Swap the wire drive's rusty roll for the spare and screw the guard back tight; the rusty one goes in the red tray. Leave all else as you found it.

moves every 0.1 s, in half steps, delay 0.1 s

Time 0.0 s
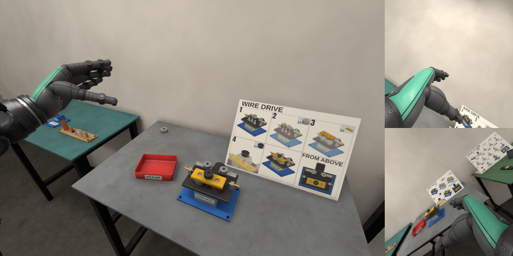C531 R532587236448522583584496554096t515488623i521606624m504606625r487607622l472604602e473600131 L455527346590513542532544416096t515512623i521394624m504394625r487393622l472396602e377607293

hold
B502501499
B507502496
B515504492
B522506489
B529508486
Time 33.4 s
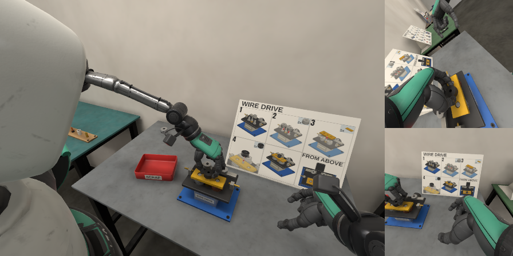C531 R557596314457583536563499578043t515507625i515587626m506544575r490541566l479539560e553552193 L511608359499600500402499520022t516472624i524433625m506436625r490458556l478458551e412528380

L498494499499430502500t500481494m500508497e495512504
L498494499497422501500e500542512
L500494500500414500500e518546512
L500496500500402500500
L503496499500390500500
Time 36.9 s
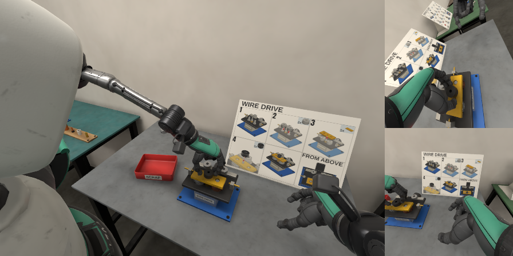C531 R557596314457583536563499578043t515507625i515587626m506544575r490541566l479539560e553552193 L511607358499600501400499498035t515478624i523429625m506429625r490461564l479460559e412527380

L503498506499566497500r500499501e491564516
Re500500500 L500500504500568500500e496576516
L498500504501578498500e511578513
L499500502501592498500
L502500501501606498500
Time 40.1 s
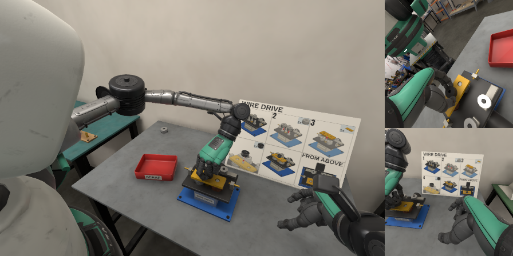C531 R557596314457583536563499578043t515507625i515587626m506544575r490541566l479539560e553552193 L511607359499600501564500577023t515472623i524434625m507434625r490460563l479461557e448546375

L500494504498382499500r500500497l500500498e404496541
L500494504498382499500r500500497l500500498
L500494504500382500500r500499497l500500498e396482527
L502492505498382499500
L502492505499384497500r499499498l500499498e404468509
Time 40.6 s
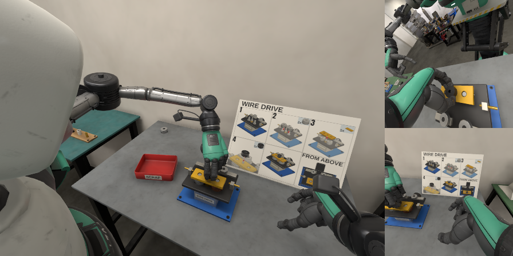C531 R557596314457583536563499578043t515507625i515587626m506544575r490541566l479539560e553552193 L511608358499600501478499598023t515471624i524434625m507433625r491460559l479460553e429545382

L502492505499392497500e419462501
L502492505501402498500e448444492
L502494505501412498500r500499499l500499499e468436487
L503494504501424498500
L501494503501432498500e494448485
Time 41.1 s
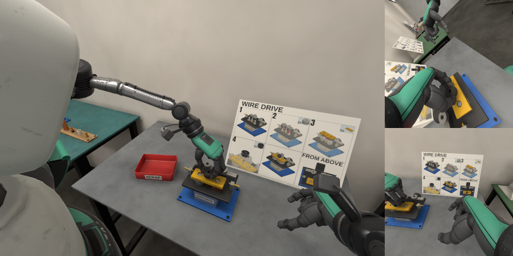C531 R557596314457583536563499578043t515507625i515587626m506544575r490541566l479539560e553552193 L511608358499600500407499536023t517471624i524434625m507434625r490458556l478459551e412531381

L499494502500434500500e495476493
L499496502500428500500e495516504
L499496502500422500500e503540511
L501496503500414500500e520548513
L501496503499400502500
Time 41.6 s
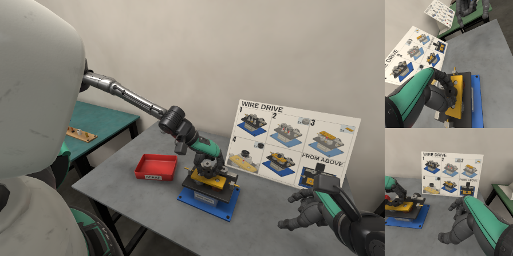C531 R557596314457583536563499578043t515507625i515587626m506544575r490541566l479539560e553552193 L511608358499600500402499481023t517472624i524434625m507434625r490458556l478459551e412532381

L501496503499388502500
L502498501501384503500e604486485
L501502498501382503500
Re500504500 L501504498500382504500e614490467
L498504499498382504500t500474491i498512496m499512495r500499500
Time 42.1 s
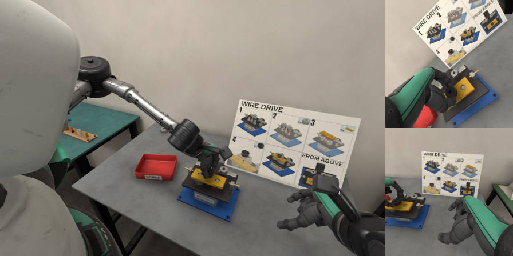C531 R556596314457583536563499578043t515507625i515587626m506544575r490541566l479539560e553552193 L511607359501600500458500409023t516473624i524435625m506435625r490458556l478459551e431535380

L498502499498382504500e592508462
L498504499499382506500e584492455
Re500500500 L499504497499382506500e577462444
L499500497497392505500e561460447
L499494497498432504500e532472467
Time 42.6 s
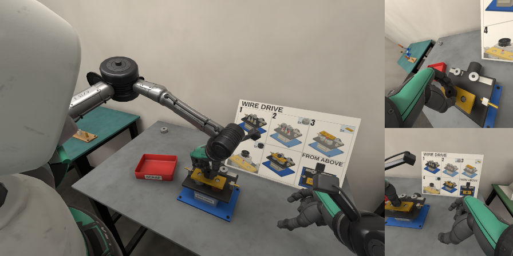C531 R557596314457583536563499578043t515507625i515587626m506544575r490541566l479539560e553552193 L511607359501600501556500417023t515473624i524436625m506435625r490457556l478459551e453532370

L498490499499474502500
L498492499500496500500
Le500490496
hold
hold
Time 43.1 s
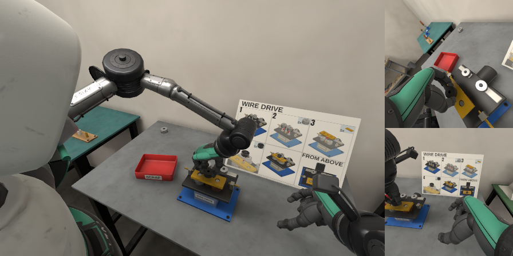C531 R557596314457583536563499578043t515507625i515587626m506544575r490541566l479539560e553552193 L511606359500600500578500438023t515472624i524435625m506435625r490457556l478459551e458528365

hold
L498498499
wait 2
R497498501 L498496499
R488500509 L496482498500504500500
R477502521500498500500 L490468497500508500500e482470499
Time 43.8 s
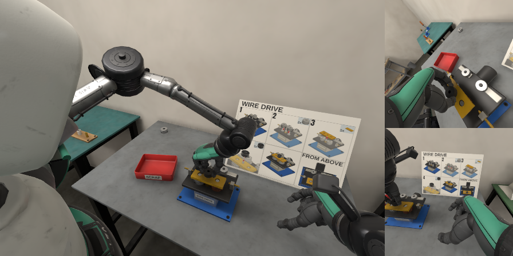C531 R556596314457583536563499578043t515507625i515587626m506544575r490541566l479539560e553552193 L511605359500600500578500438023t515472624i524435625m506435625r490457556l478459551e458527365

R460506540500494500500 L465474492500514500500e470456501
R449508552500492500500e527502554 L439492487500520500500e455456512
R440508563500492500500 L417514484500528500500
R439508565501492498500 L407530483500532500500
R436512565500490500500 L405544482500534500500e445508534
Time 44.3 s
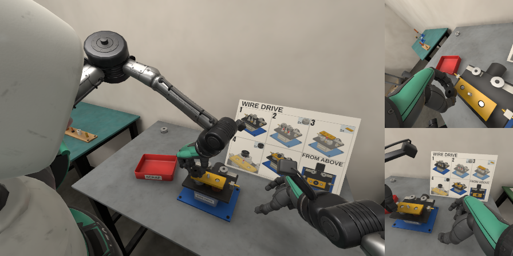C531 R545598326455583533558499581043t515507625i515587626m506544575r490541566l479539560e558553203 L498603356500600500566500425023t515472624i524436625m506435625r490457556l478459551e449519367

R437510564500490500500 L409552482500534500500e450516532
R437510564500492500500 L418564482500532500500
R437510564501492498500 L426574484500532500500
R439510565501492498500e506508584 L443582487499532502500t503475491e488558525
R439510565500490500500e502506583 L457586490499532502500e489586533
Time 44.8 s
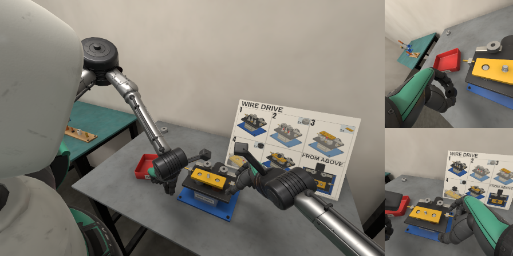C531 R529601343452583529551499586043t515507625i515587626m506544575r490541566l479539560e563556223 L477619351500600500541500409023t515472624i524436625m506435625r490457556l478459551e439523374

R441510561500492500500e497508580 L476576494500524500500e489588528
R446508557500492500500e493510571 L489556499501516498500e492570518
R459506541e493508553 L498538499501508498500e494550511
R474502527503496499500 L500526500e498536504
R487502511 L501514498e498518504
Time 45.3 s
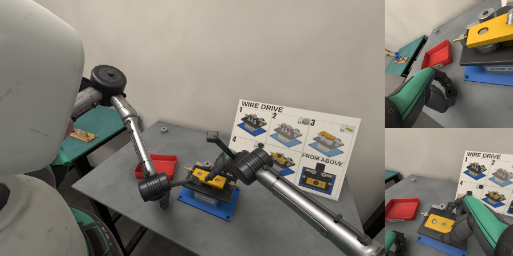C531 R516603356451583525545500589043t515507625i515587626m506544575r490541566l479539560e562558242 L473635350500600500526500403023t515472624i524435625m506435625r490457556l478459551e436541380

hold
hold
hold
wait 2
R496520498i500499500 Lt502481494i499509497m500510496e496504503
R495540497t500502500i500496500 L500498500t500493498i500503499m500503499e491512504
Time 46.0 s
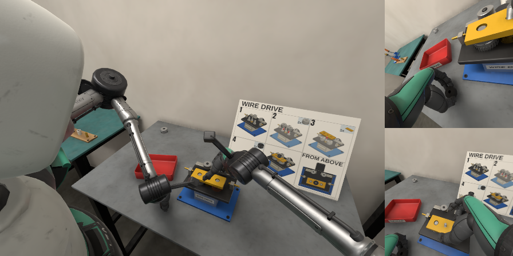C531 R515603357451583526545499589043t515507625i515587626m506544575r490541566l479539560e562558244 L473636350500600500526500403023t515472624i524435625m506435625r490457556l478459551e436543380

R495548497 Lt500501500i500499500m500499500e488516505
R498538499i500496500 L500498500t500501500m500499500
R500524500t500502500i500496500 Lt500501500i500498500m500498500e495510502
Rt500502500i500496500 L500498500t500502500i500498500m500498500
Rt500502500i500495500 Lt500505500i500494500m500495500r500501501l500501501
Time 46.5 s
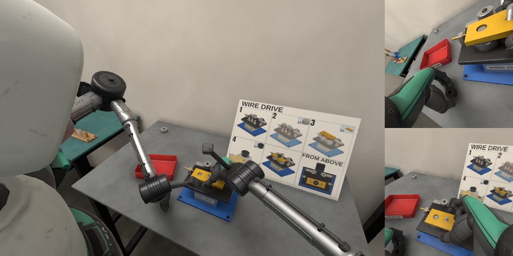C531 R514612357451583526545499589039t515509625i515581626m506544575r490541566l479539560e561563244 L473636350500600500526500403027t515475624i524433625m506433625r490457556l478459551e434546381

R498498499t500502500i500495500 Lt500510500i500489500m500490500r500501504l501502503
Rt500503500i500494500 Lt500513500i500486500m500486500l501501505
Rt500503500i500494500 Lr500501507l500501503
Rt500504500i500494500 Ll500500502
Rt500504500i500499500 Lr500501504l500500502
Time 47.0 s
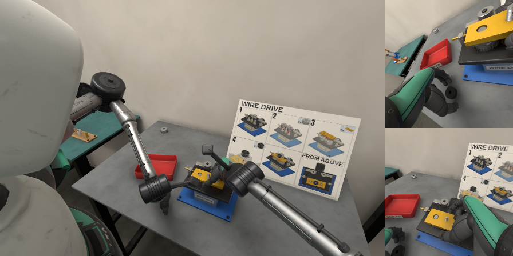C531 R514612357451583526545499589031t515513625i515574626m506544575r490541566l479539560e561563244 L473635350500600500526500403055t515488624i524419625m506418625r490459561l479460555e434546381

Rt500505499
R498496499t500505499 L498496499r500500501l500500502
R501478498t500505500 L498476499r500500501l500500502
R504456497t500509499i501487497m500500498r500500499l500500499 L502452501500504500500
R517444482500504500500t501519496i503476493m500500497r500500497l500500497 L515424502500516500500l501500501
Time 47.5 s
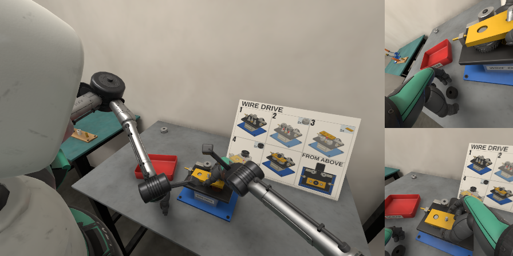C531 R514610357451583526545499589026t515518624i515574626m506544575r490541566l479539559e561561244 L473633350500600500526500403058t515490624i524417625m506417625r490460566l478461558e432544381

R534446464500506500500t502528492i504469489m500500497l501500497 L528408504500528500500l501500501e474438497
R556460440500510500500i503471491m500500497r500500497 L552404506500534500500
R573474422499510502500i504472491m500500497r500500497l501501498 L572410506500538500500
R582484413499512502500t502529492m500500497l500500498e498480392 L589422508502538501500
R582484413500512500500t502528492m500500497r500500497l500500498e490478389 L598432508501538498500
